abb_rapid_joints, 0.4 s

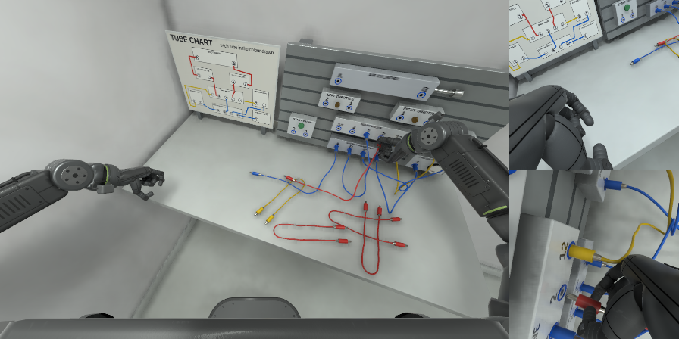R joints 35 59 -30 82 66 -65 145, 607 -423 142, 77 48 -42, -19 -46 -87, 2, tips 15 28 90, 16 47 92, 6 38 52, -9 35 47, -19 35 42. L joints 17 80 -35 112 97 -40 0, 436 290 121, -15 -34 -93, -92 40 0, 14, tips 14 -21 90, 14 -59 91, 5 -37 62, -8 -34 56, -18 -33 51. Torso joints 709. Base. Head 0 52. Camera 128 0 613, 62 0 -78, 0 -100 0
T_ROB_R: MoveAbsJ [35.2,59.0,-29.6,81.9,66.3,-64.7,144.6], vmax, fine, tool0;
T_ROB_R: g_MoveTo 2.2;
T_ROB_R: Set_thumb [15.3,27.7,90.5];
T_ROB_R: Set_index [15.5,47.2,91.5];
T_ROB_R: Set_middle [5.6,37.8,52.4];
T_ROB_R: Set_ring [-8.9,35.5,46.6];
T_ROB_R: Set_little [-18.5,35.4,42.4];
T_ROB_L: MoveAbsJ [17.5,79.9,-35.0,112.1,97.0,-40.1,-0.5], vmax, fine, tool0;
T_ROB_L: g_MoveTo 14.3;
T_ROB_L: Set_thumb [13.8,-20.8,90.2];
T_ROB_L: Set_index [14.2,-58.7,91.2];
T_ROB_L: Set_middle [5.4,-36.7,62.2];
T_ROB_L: Set_ring [-8.3,-33.8,55.6];
T_ROB_L: Set_little [-18.1,-32.9,50.7];
Set_torso [709.4];
Set_base [0.0,0.0,0.0];
Set_head [-0.1,51.6];

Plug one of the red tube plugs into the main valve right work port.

T_ROB_R: MoveAbsJ [36.0,58.4,-29.7,80.8,66.4,-65.1,144.0], vmax, fine, tool0;
T_ROB_R: g_MoveTo 0.0;
T_ROB_R: Set_thumb [16.3,42.7,82.1];
T_ROB_R: Set_index [18.5,33.8,82.8];
T_ROB_R: Set_middle [5.7,37.3,52.7];
T_ROB_R: Set_ring [-8.6,35.2,46.8];
T_ROB_R: Set_little [-18.2,35.4,42.3];
T_ROB_L: MoveAbsJ [17.5,79.9,-35.0,112.0,97.0,-40.2,-0.5], vmax, fine, tool0;
T_ROB_L: g_MoveTo 14.4;
T_ROB_L: Set_thumb [13.8,-20.7,90.1];
T_ROB_L: Set_middle [5.4,-36.6,61.9];
T_ROB_L: Set_ring [-8.3,-33.7,55.7];
T_ROB_L: Set_little [-17.9,-32.9,50.5];
Set_base [0.1,-0.1,0.0];
Set_head [-0.1,51.4];
